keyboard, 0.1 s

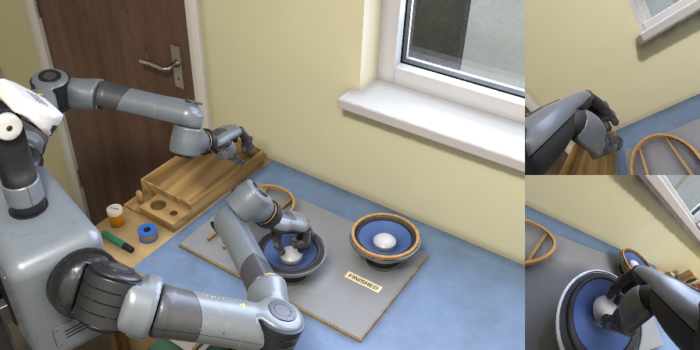R 28 1095 1190, 0 100 1, 92 0 38, 27, tips 17 24 123, 25 68 125, 6 68 125, -13 40 67. L -86 1010 1459, 35 90 25, -45 39 -80, 19, tips 17 -29 123, 25 -65 124, 6 -64 125, -13 -40 67. Base. Camera 1193, -2 59 80, 100 4 0

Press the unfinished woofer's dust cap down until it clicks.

R> f2 x8 thumb -1 -9 2 index 1 8 1 middle 0 7 2 ring 0 -1 2 L> x1
